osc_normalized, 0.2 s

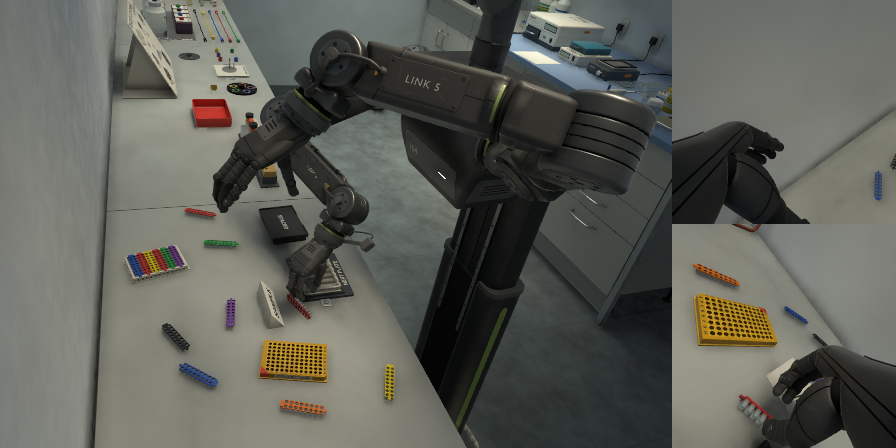R 364 16 56, 0 0 -100, 95 32 0, 23, tips 12 21 104, 19 57 105, 5 57 105, -8 34 56, -18 33 50. L 533 198 430, 0 0 -100, -100 0 0, 81, tips 13 10 103, 18 -89 104, 3 -90 105, -11 -90 102, -24 -88 86. Base. Camera 709 784 810, -37 -74 -56, -92 37 12

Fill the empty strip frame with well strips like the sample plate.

[0.004, -0.003, -0.004, 0.000, 0.000, 0.000, 0.42, 0.000, 0.000, 0.000, 0.000, 0.000, 0.000, 0.000, 0.000, 0.000, 0.000, 0.000, 0.000, 0.000, 0.000, 0.000, 0.002, 0.001, -0.001, 0.000, 0.000, 0.000, -1.00, 0.000, 0.000, 0.000, 0.000, 0.000, 0.000, 0.000, 0.000, 0.000, 0.000, 0.000, 0.000, 0.000, 0.000, 0.000, 0.000, 0.000, 0.000]
